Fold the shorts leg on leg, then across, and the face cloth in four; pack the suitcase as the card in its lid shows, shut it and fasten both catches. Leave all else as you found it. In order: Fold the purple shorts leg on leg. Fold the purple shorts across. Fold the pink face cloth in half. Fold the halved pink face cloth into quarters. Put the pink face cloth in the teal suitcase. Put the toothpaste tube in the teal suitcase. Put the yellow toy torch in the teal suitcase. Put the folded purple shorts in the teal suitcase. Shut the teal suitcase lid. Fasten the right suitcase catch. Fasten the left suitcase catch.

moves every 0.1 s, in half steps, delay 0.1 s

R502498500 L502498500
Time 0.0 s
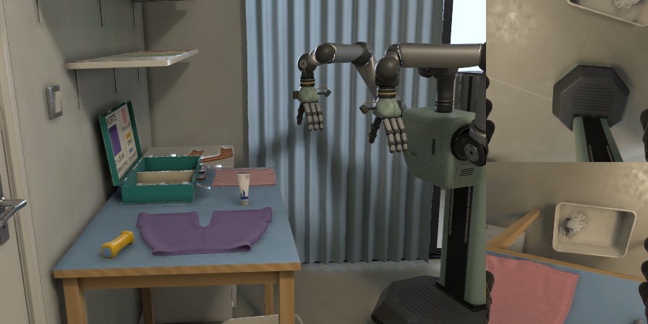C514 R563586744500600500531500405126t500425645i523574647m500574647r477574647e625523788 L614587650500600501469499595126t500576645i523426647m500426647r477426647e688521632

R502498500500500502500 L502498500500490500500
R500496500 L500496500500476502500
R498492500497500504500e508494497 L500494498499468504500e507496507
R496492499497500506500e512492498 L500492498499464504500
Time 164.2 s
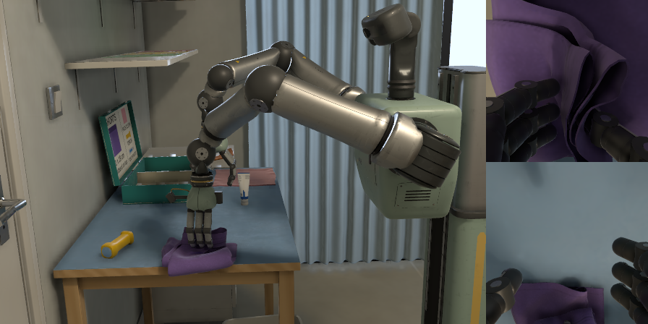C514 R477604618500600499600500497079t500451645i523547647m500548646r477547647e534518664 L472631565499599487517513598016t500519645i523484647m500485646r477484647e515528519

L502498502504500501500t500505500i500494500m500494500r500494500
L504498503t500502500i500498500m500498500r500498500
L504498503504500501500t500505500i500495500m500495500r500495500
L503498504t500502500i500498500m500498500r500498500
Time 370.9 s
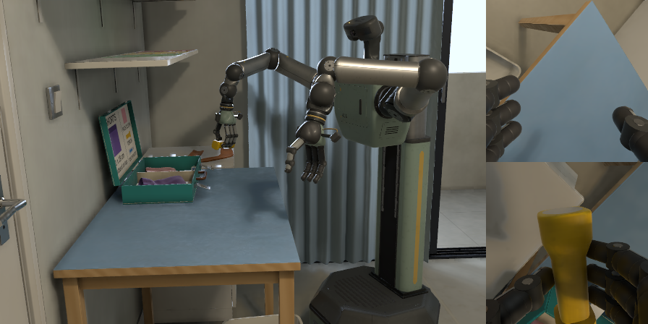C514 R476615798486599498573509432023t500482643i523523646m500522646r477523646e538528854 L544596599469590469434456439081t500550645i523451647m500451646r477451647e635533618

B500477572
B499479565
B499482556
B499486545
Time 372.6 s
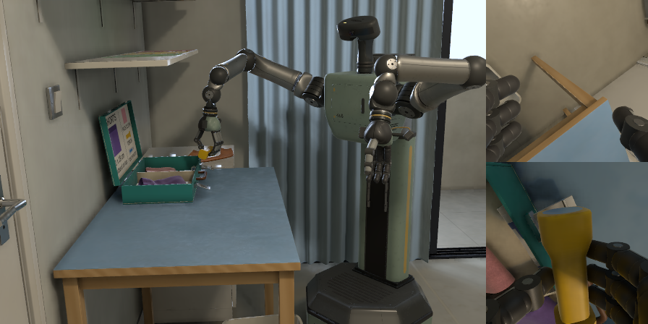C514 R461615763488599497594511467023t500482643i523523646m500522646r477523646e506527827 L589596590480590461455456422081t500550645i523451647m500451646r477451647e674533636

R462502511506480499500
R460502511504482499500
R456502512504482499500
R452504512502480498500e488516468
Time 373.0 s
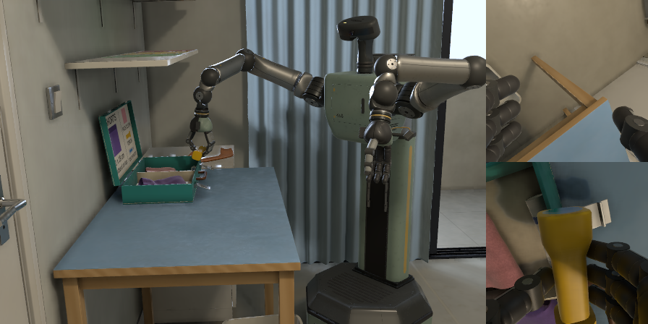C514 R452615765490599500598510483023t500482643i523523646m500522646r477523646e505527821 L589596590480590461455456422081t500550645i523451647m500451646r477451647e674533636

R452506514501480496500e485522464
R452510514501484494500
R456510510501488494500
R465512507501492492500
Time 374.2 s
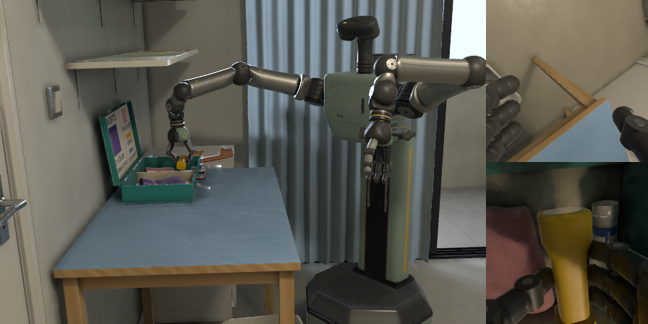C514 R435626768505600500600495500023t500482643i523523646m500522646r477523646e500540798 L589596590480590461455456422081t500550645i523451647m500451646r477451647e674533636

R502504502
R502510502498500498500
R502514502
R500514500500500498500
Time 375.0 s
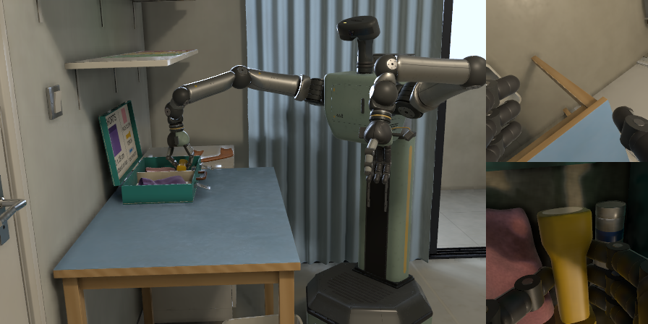C514 R434631768507600500600493500023t500482643i523523646m500522646r477523646e499544796 L589596590480590461455456422081t500550645i523451647m500451646r477451647e674533636

R502514502
R502510502
R502506502t500516494i500490497m500490497r500490497
hold
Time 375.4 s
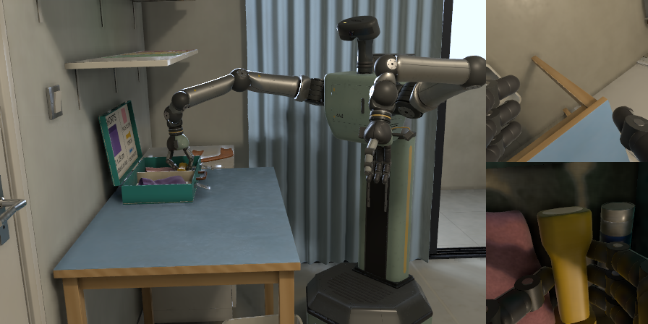C514 R434634768508600500600492500023t500482643i523523646m500522646r477523646e499546794 L589596590480590461455456422081t500550645i523451647m500451646r477451647e674533636

hold
hold
R504500503
R504502503500500498500
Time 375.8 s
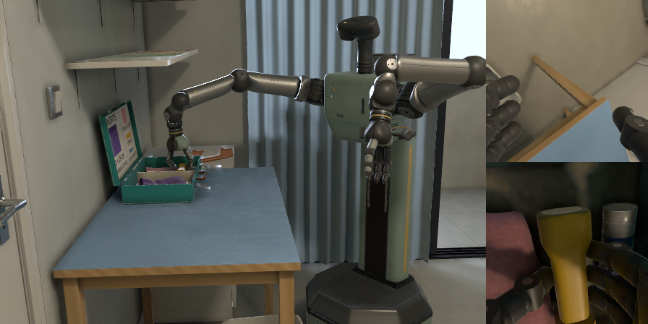C514 R434635768508600500600492500023t500481644i523522646m500522646r477523646e499547794 L589596590480590461455456422081t500550645i523451647m500451646r477451647e674533636

hold
hold
hold
hold
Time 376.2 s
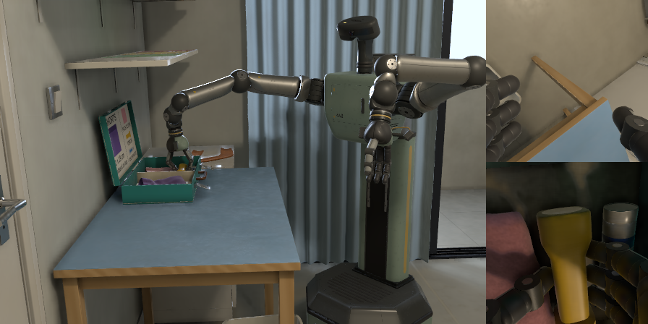C514 R434635768509600500600491500023t500481644i523522646m500522646r477523646e499547793 L589596590480590461455456422081t500550645i523451647m500451646r477451647e674533636

hold
R504500503
R504502503
R504502501
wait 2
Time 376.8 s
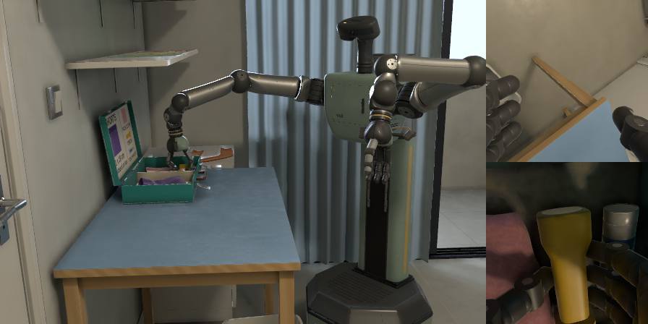C514 R434636768509600500600491500023t500481644i523522646m500522646r477523646e499548793 L589596590480590461455456422081t500550645i523451647m500451646r477451647e674533636

hold
R502502502
hold
R504502503
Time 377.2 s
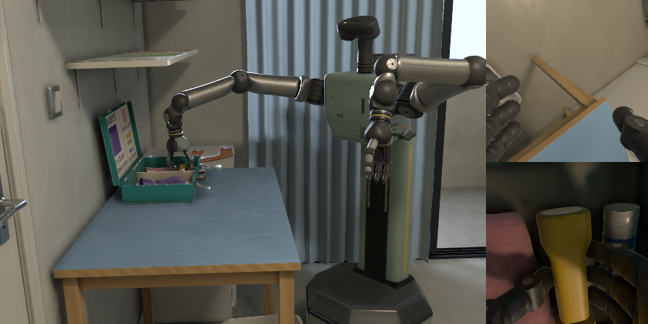C514 R434636768509600500600491500023t500481644i523522646m500522646r477522646e499548793 L589596590480590461455456422081t500550645i523451647m500451646r477451647e674533636

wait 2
Rt500514494i500492498m500492498r500492498
R504498503t500505498i500497499m500497499r500497499
Rt500494500i500503500m500503500r500503500
Rt500491501i500505501m500505501r500505501
Rt500490501i500505501m500506501r500505501
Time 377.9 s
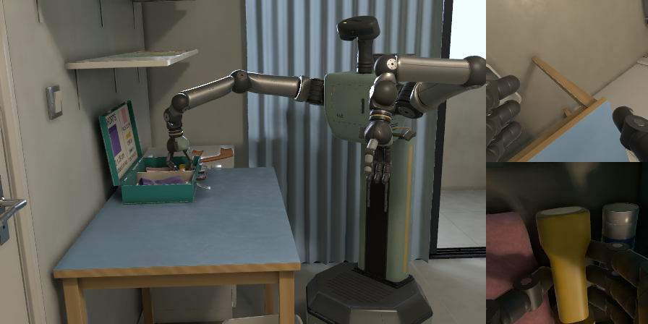C514 R434636768509600500600491500025t500479644i523523646m500523646r477523646e499548793 L589596590480590461455456422081t500550645i523451647m500451646r477451647e674533636

Rt500493501m500504501r500503501
Rt500497500m500501500r500501500
Ri500501500
hold
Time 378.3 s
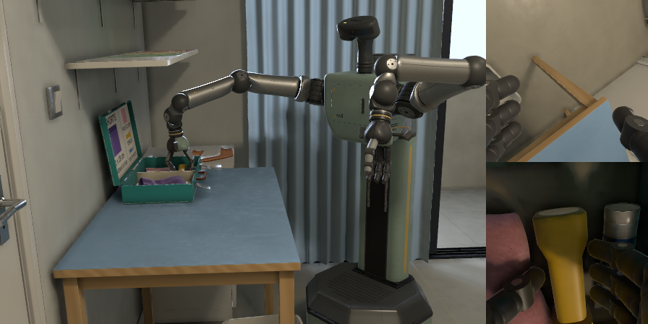C514 R434636768509600500600491500038t500471645i523527647m500527647r477527647e499548793 L589596590480590461455456422081t500550645i523451647m500451646r477451647e674533636

hold
R504488503500500502500
R504476503
R502466502499500504500
R504464501499500506500
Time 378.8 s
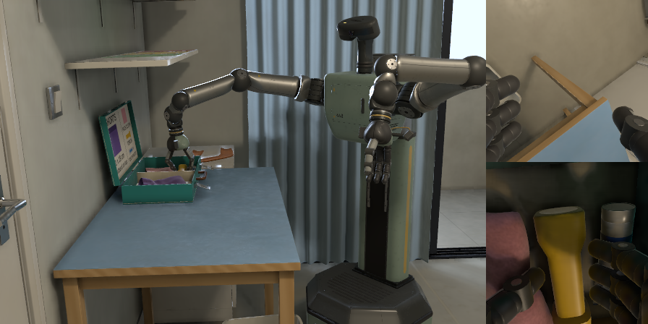C514 R434633768508600500600492500038t500471645i523527647m500527647r477527647e499544795 L589596590480590461455456422081t500550645i523451647m500451646r477451647e674533636

R504462503499500508500
R504460503499500508500
R502460500501500510500
R502462500500500512500
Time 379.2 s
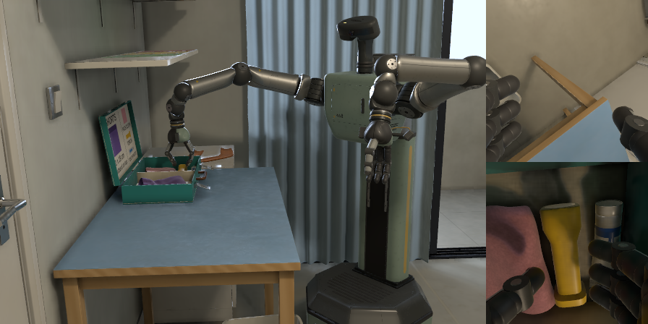C514 R434626768503600500600497500038t500471645i523527647m500527647r477527647e500539800 L589596590480590461455456422081t500550645i523451647m500451646r477451647e674533636

R502462500500500514500
R500464500500500518500
R500466498499500520500
R500468498499500520500
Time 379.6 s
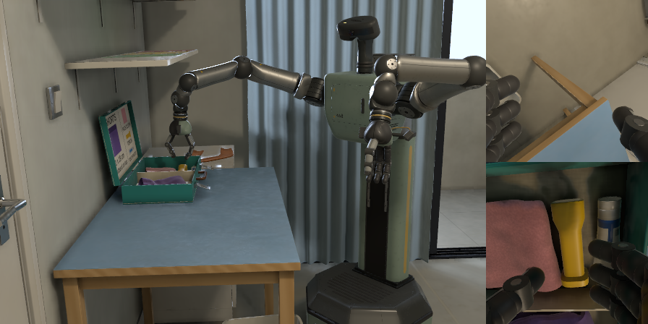C514 R434618768492600500600508500038t500471645i523527647m500527647r477527647e502533808 L589596590480590461455456422081t500550645i523451647m500451646r477451647e674533636

R498470498499500520500
R500476498499500520500
R500480498500500518500e502504529
R500482500500502516500e499510524
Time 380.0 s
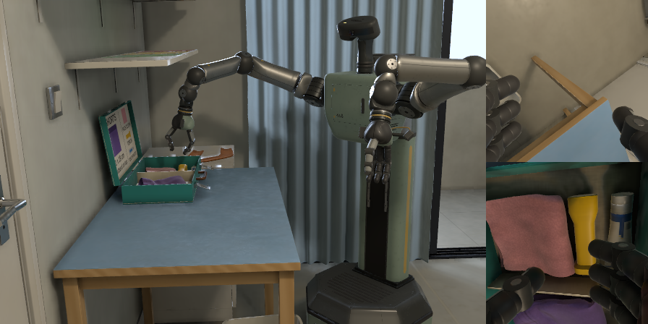C514 R433612767477597500597523500038t500471645i523527647m500527647r477527647e504529817 L589596590480590461455456422081t500550645i523451647m500451646r477451647e674533636

R500490500501500510500
R500496500499500504500
hold
hold
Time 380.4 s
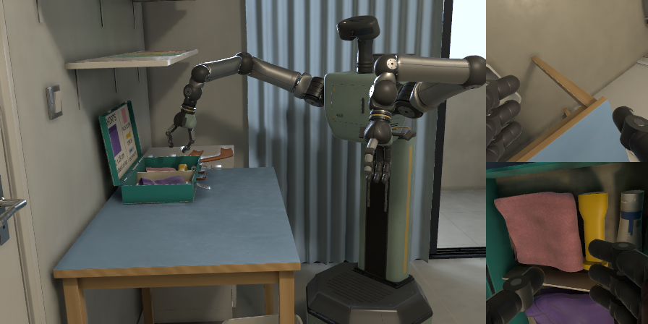C514 R432610767469595500595531499038t500471645i523527647m500527647r477527647e504530821 L589596590480590461455456422081t500550645i523451647m500451646r477451647e674532636

R500494500501500510500m500501500
R498490498499500520500i500501500r500501500
R497486496498500528500
R495484495500500530500t500499500e501514524
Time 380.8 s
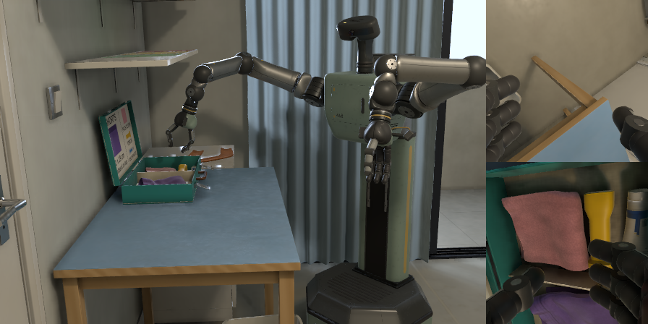C514 R432609767462593500593538499039t500471645i523527647m500527647r477527647e504530823 L589596590480590461455456422081t500550645i523451647m500451646r477451647e674532636

R493482495500500532500
R491480495500500532500i500501500m500501500
R489474492499500534500e498508512
R487474492499500534500t500499500m500501500r500501500e495516507
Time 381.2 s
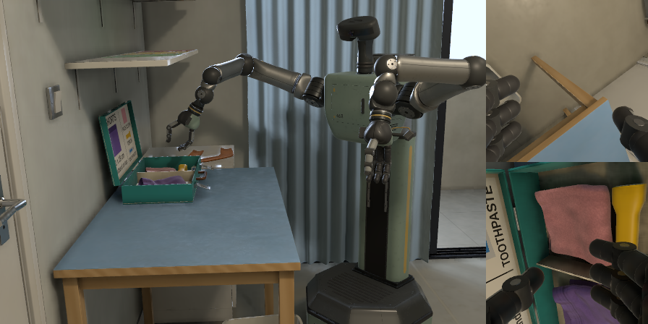C514 R429605765442581500581558499040t500470645i523528647m500528647r477528647e505532829 L589596590480590461455456422081t500550645i523451647m500451646r477451647e674533636

R485472492500500532500e497510504
R483466490500500532500i500501500m500501500r500501500e498506500
R481460489500500532500e496508497
R479458489500500532500t500499500m500501500r500501500e494514497
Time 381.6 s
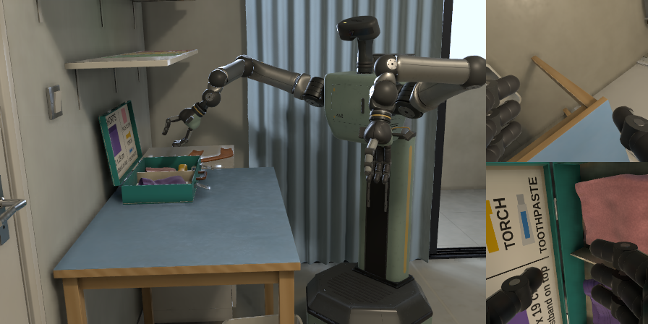C514 R425598763424565500565576499041t500470645i523529647m500529647r477529647e504534830 L589596590480590461455456422081t500550645i523451647m500451646r477451647e674533636

R475456491500500530500
R473454490500500528500i500501500m500501500r500501500
R471452488499500526500e495514495
R471454490499500526500t500499501r500501500
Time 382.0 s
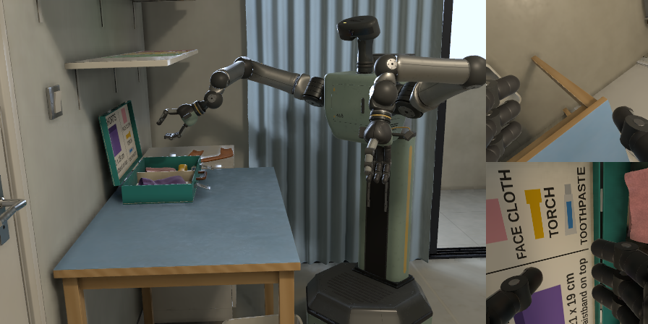C514 R419589761411546501546589500043t500469645i523530647m500530647r477530647e504535830 L589596590480590461455456422081t500550645i523451647m500451646r477451647e674532636

R471456494499500522500
R471454494499498520500t500499500i500501500m500501500r500501500
R471458494500500518500t500499500
R470460496500500516500i500501500m500501500r500501500
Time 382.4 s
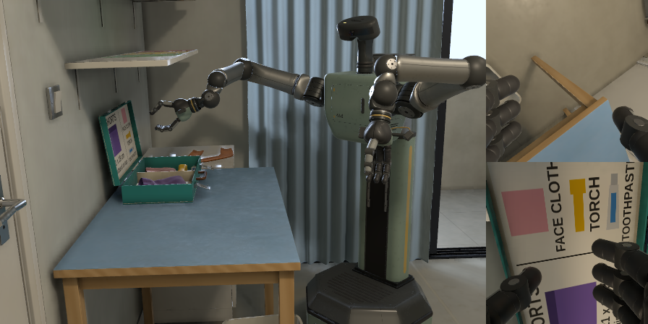C514 R413579758405531500531595500044t500468645i523530647m500530647r477530647e503537829 L589596590480590461455456422081t500550645i523451647m500451646r477451647e674533636

R470464496500500514500
R470464496500498512500t500499500i500501500m500501500r500501500e496508497
R474468497499498510500e496510499
R478474499499500508500
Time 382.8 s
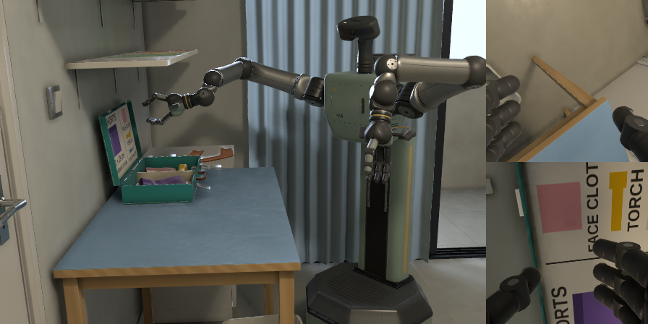C514 R405570757402520500520598500046t500467645i523531647m500531647r477531647e503537829 L589596590480590461455456422081t500550645i523451647m500451646r477451647e674533636

R488482500
hold
hold
hold
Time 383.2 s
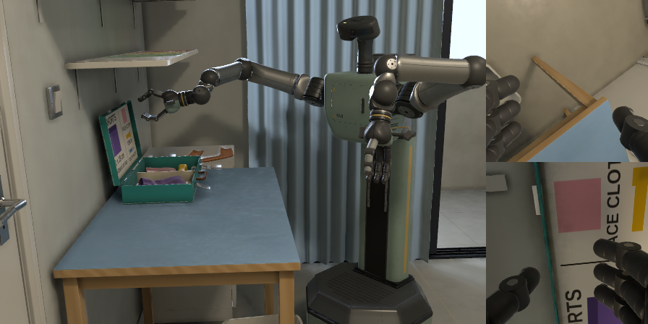C514 R402567757402518500518598500046t500467645i523531647m500531647r477531647e503537828 L589596590480590461455456422081t500550645i523451647m500451646r477451647e674533636

R494496499500500502500t500501500m500499500
R486494498499500504500t500502500i500498500m500498500r500498500
R480494497t500503500r500499500
R476492497500500502500t500506498i500496499m500497499r500497499
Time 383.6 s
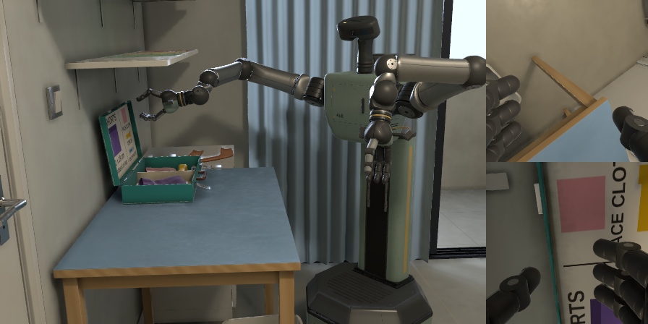C514 R400566756401516500516599500044t500468645i523531647m500530647r477531647e503537827 L589596590480590461455456422081t500550645i523451647m500451646r477451647e674533636

R474492499499500504500t500503500i500497500m500497500r500497500e496508487
R474494499t500502500i500499500m500499500r500499500e493516489
R472496500t500505500i500498500m500497500r500497500e494512485
R470494500500498502500t500502500i500497500r500498500
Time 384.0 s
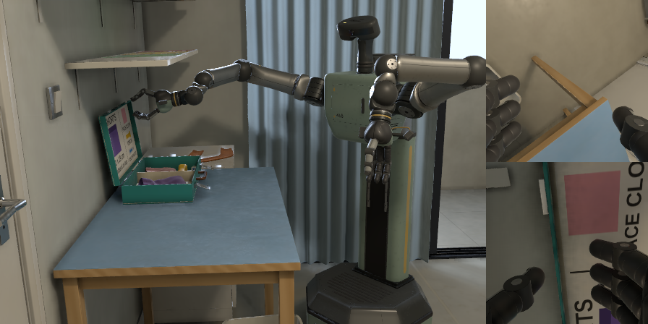C514 R394565756401515501515599500038t500472645i523528647m500528647r477529646e502538825 L589596590480590461455456422081t500550645i523451647m500451646r477451647e674533636

R470496500t500501500i500499500m500499500r500499500
R472496500t500503500i500498500m500498500r500498500
R474496501500500500500t500501500m500499500r500499500
R475496503t500503500i500496500m500496500r500496500
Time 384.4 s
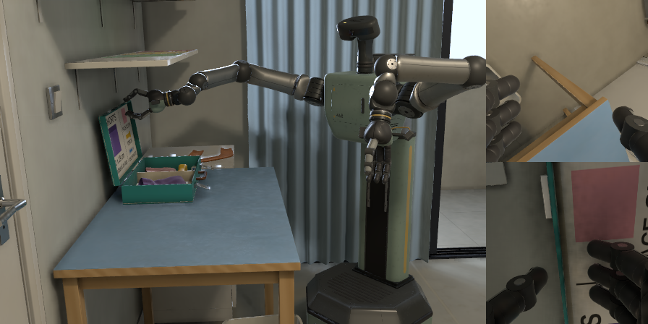C514 R387565756401514500514599500033t500475645i523526646m500526646r477526646e501539822 L589596590480590461455456422081t500550645i523451647m500451646r477451647e674533636

R478498501i500496500m500496500r500496500
R482498502t500499500i500499500m500499500r500499500
R492498501t500503500i500499500m500499500r500499500
R500498502t500500501i500499500m500499500
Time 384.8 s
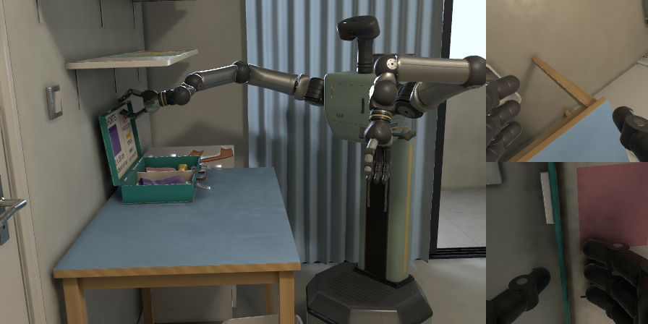C514 R382565756401514500514599500029t500476644i523523646m500523646r477524646e500539818 L589596590480590461455456422081t500550645i523451647m500451646r477451647e674533636

R502498502t500501500
Rt500504499i500497500m500497500r500497500
Rt500501500i500499500m500499500r500499500
Rt500502500i500497500m500497500r500496500
Rt500502500i500499500m500499500r500499500
Rt500506498i500497499m500497499r500497499
Rt500510497i500495499m500495499r500495499
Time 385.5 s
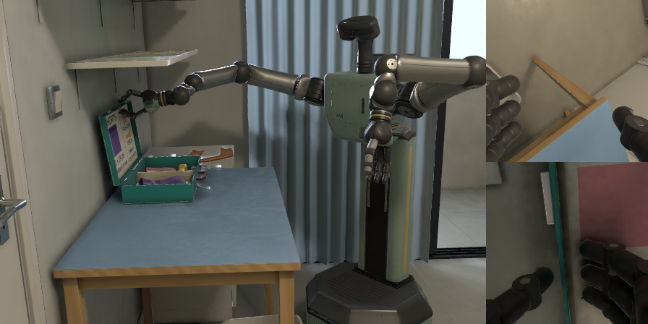C514 R382565756401514500514599500022t500479644i523520646m500520646r477520646e500540818 L589596590480590461455456422081t500550645i523451647m500451646r477451647e674533636

Rt500507498i500496499m500496499r500497499
Rt500506498i500496499m500496499r500497499
Rt500497502i500500501m500500501r500500501
Ri500502501m500502501r500502501
Rt500501500i500499500m500500501r500499500
Rt500507498i500496499m500496499r500496499
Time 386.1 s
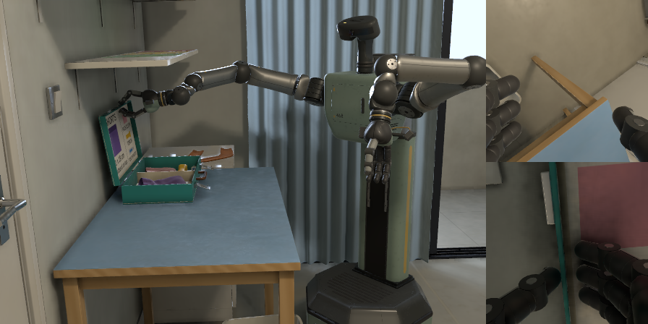C514 R382565756401514500514599500014t500484644i523516646m500516646r477518646e500540818 L589596590480590461455456422081t500550645i523451647m500451646r477451647e674533636

Rt500506498i500497499m500497499r500497499
Rt500506498i500497499m500496499r500497499
Rt500505498
Rt500506498i500497500m500497500r500497500
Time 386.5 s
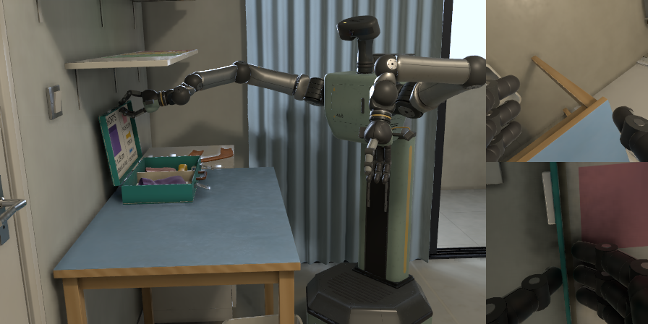C514 R382564756401514500514599500006t500488643i523513645m500513645r477514645e500539818 L589596590480590461455456422081t500550645i523451647m500451646r477451647e674532636

Rm500498500
Rt500506498i500498500r500498500
Rt500504499
Rt500505499m500499500r500499500
Rt500505498i500499500
Rt500507498i500498500m500498500r500498500
hold
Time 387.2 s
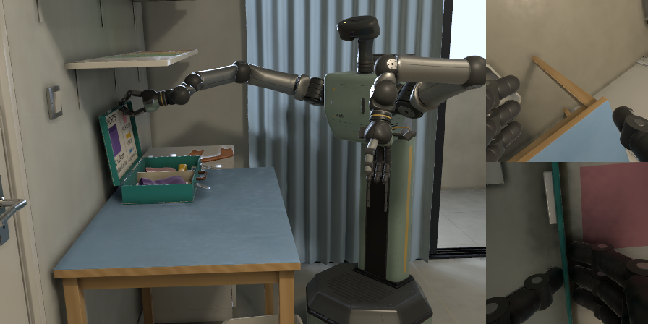C514 R382564756401514500514599500002t500490643i523510645m500509645r477511645e500539818 L589596590480590461455456422081t500550645i523451647m500451646r477451647e674533636

Ri500498500r500498500
Rt500507497m500498499
Ri500498499r500498500
Rt500508497m500497499
hold
hold
Ri500498500
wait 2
R510500503
R520498503500500502500
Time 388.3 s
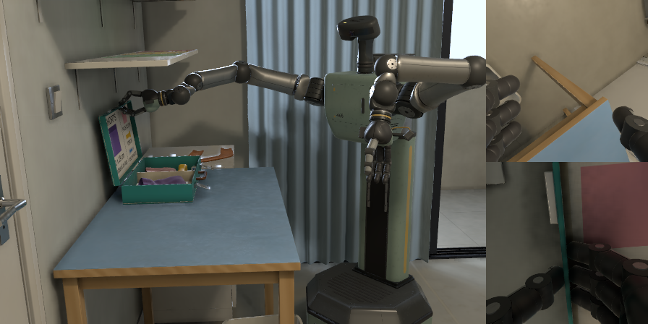C514 R382564756401514500514599500000t500490644i523509646m500509645r477509645e500539818 L589596590480590461455456422081t500550645i523451647m500451646r477451647e674532636

R526496503i500498499
R530498502500500502500i500497499r500498499
R532498502499500504500
R534498503t500508497
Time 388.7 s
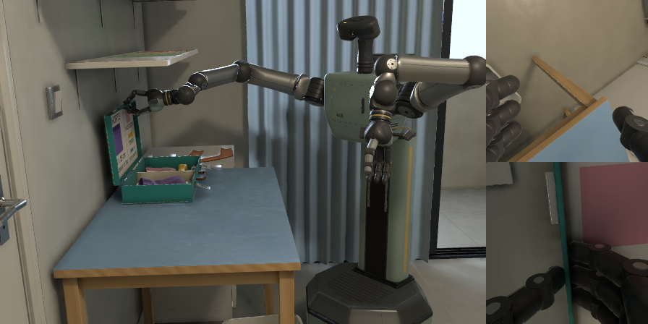C514 R387563756401512500512599500000t500491644i523509646m500509645r477509645e501539822 L589596590480590461455456422081t500550645i523451647m500451646r477451647e674532636

R536500503502500502500
R538500503501500504500
R540502503499500504500
R540504503499500504500
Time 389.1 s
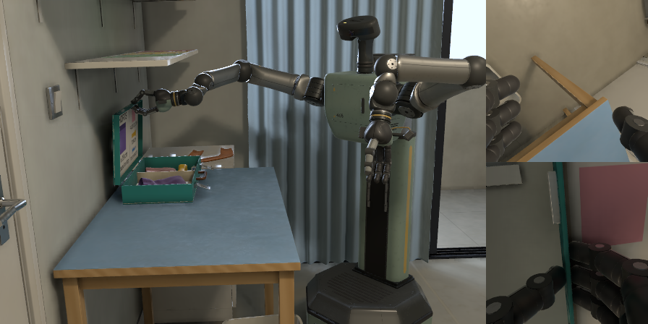C514 R395563756400509500509600500000t500491644i523509646m500509645r477509645e502539826 L589596590480590461455456422081t500550645i523451647m500451646r477451647e674532636

R540504501499500504500i500496498
R538506503499500504500r500497499
R536506503
R534506503500502502500
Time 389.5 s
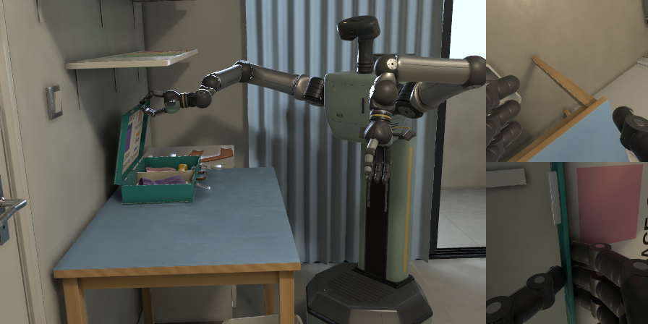C514 R403564756400506500506600500000t500491644i523509646m500509646r477509645e502540830 L589596590480590461455456422081t500550645i523451647m500451646r477451647e674532636

R532508502499502504500e500500498
R528508502
R524506501502500502500
R520506503500500502500
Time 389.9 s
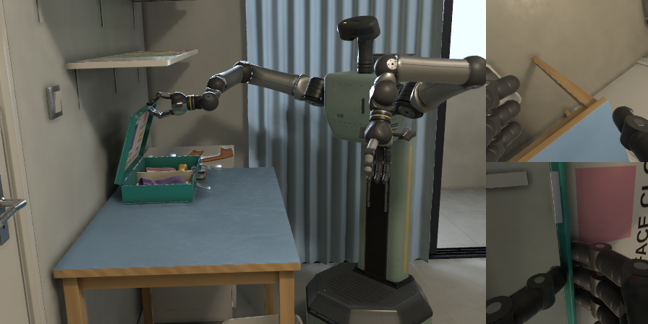C514 R410566756400504500504600500000t500492644i523509646m500510646r477510646e503541832 L589596590480590461455456422081t500550645i523451647m500451646r477451647e674533636

hold
hold
hold
R506498503500500498500t500504498i500497499m500498499r500498499
R512496502t500501500i500500501m500500501r500500501
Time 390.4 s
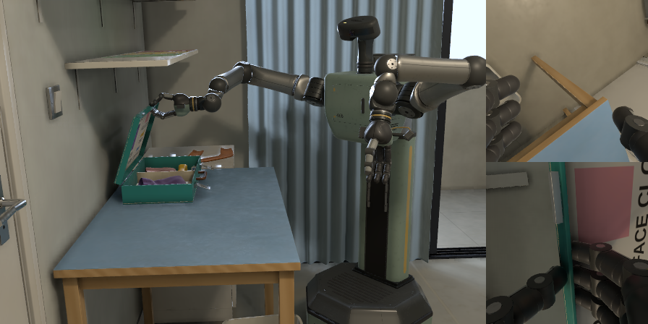C514 R412566756400503500503600500000t500492644i523509646m500510646r477510646e503541832 L589596590480590461455456422081t500550645i523451647m500451646r477451647e674533636

R516496502500500498500t500499500i500501500m500501500r500501500
R518496502501500496500i500499499m500499499r500499499
R520496503i500499499m500499499r500499499
R520498501499500496500i500498499m500498499
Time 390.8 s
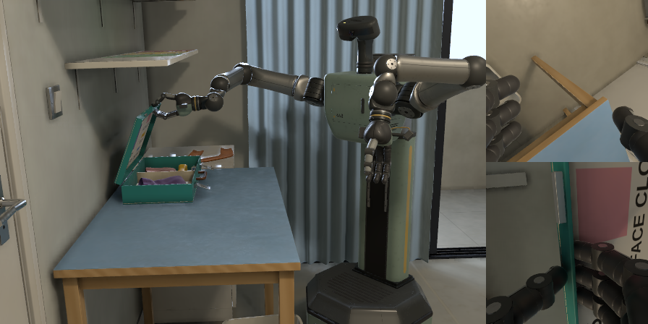C514 R414567756400506500506600500003t500491644i523512647m500512647r477512646e503543833 L589596590480590461455456422081t500550645i523451647m500451646r477451647e674533636

R522498501499500496500t500497500i500501499m500501499r500501499
R524498501499500496500t500498500i500499499m500499499r500500499
R526500501501500496500t500495501i500502499m500502499r500503499
R526502499501500496500i500500499m500500499r500500499
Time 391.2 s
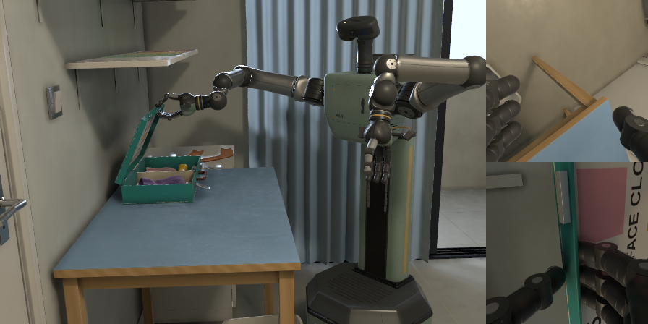C514 R418567756400509500509600500007t500489644i523515647m500515647r477515647e502545833 L589596590480590461455456422081t500550645i523451647m500451646r477451647e674533636

R526502499501500496500t500493501i500503499m500503499r500503499
R526504499501502494500t500496500i500500498m500501499r500501499
R528506500499502494500t500493500i500503499m500504499r500504499
R528506500499500494500t500491500i500506499m500506499r500507499
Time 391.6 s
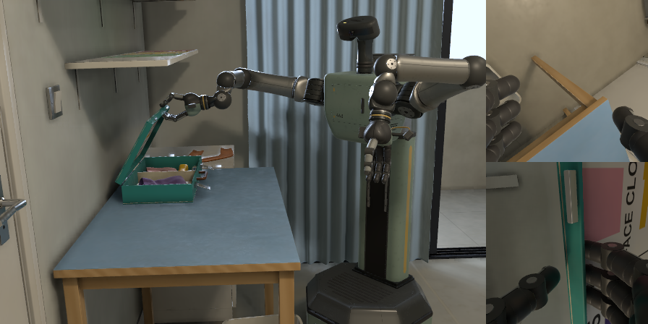C514 R424569756401513500513599500018t500484644i523520646m500520646r477520646e501548830 L589596590480590461455456422081t500550645i523451647m500451646r477451647e674533636

R526508499501500494500t500489500i500510499m500510499r500510499e499478478
R525514497501500494500t500488500i500513499m500513499r500513499e506436467
R524516499501502492500t500488500i500512500m500512500r500512500e515412464
R524518505499502490500t500490500i500507501m500506501r500506501e518422470
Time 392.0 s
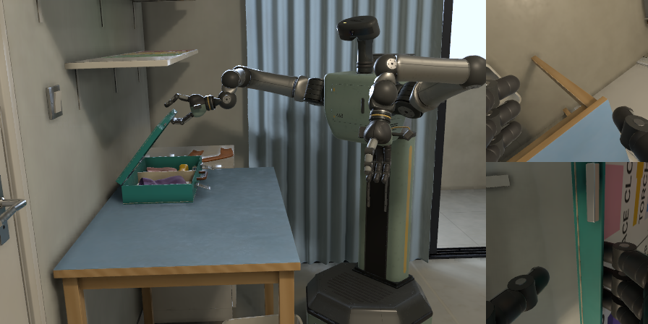C514 R429572755401517499517599500042t500472645i523532645m500532645r477532645e502538825 L589596590480590461455456422081t500550645i523451647m500451646r477451647e674533636

R521522507500502488500m500501501r500501501e513450478
R522526505500502486500i500500501r500498501e508468483
R516520504502500488500i500499500e506480487
R510508503501500494500i500498500
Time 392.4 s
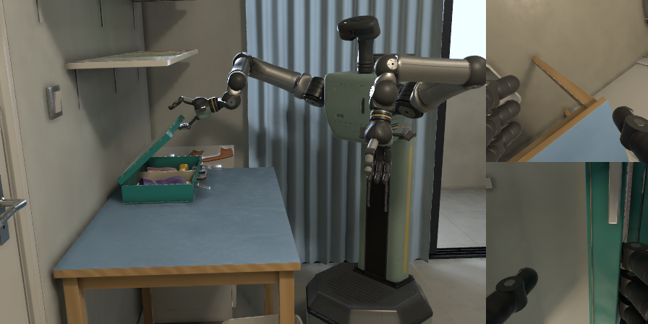C514 R433577755403525500525597500053t500465644i523536646m500536646r477536646e504530822 L589596590480590461455456422081t500550645i523451647m500451646r477451647e674532636

hold
Rm500499500
hold
R506502501501500496500
R514514502501500492500i500499500m500498500r500498500e503492492
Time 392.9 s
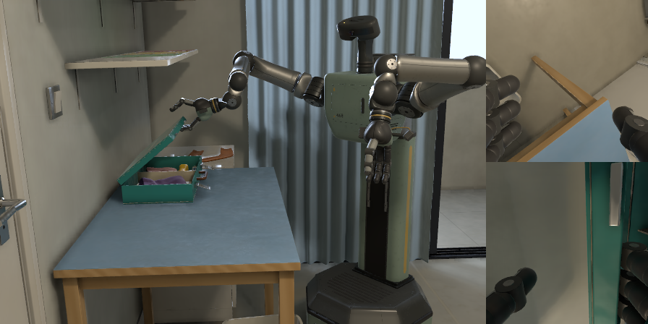C514 R434578756404527500527596500053t500464644i523535646m500535646r477535647e504529822 L589596590480590461455456422081t500550645i523451647m500451646r477451647e674532636

R520522503500500488500
R522526501500500488500m500499501
R522528503500500486500i500498501e501494492
R520528503500500486500e506484489
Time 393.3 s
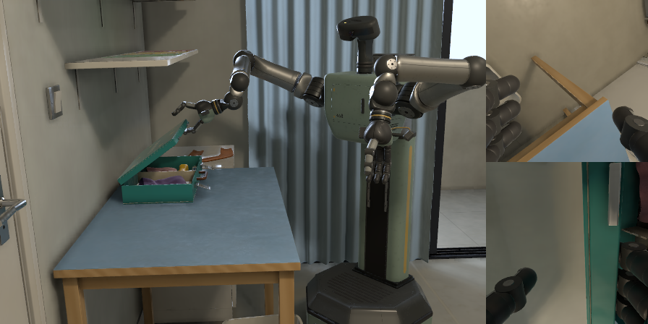C514 R437583756406534500534594500053t500464644i523535646m500534647r477534647e505528821 L589596590480590461455456422081t500550645i523451647m500451646r477451647e674533636

R518526502500500486500m500499500e505486491
R518528500500500486500i500499500
R516530502500500486500i500499499
R514532502500500486500m500500499
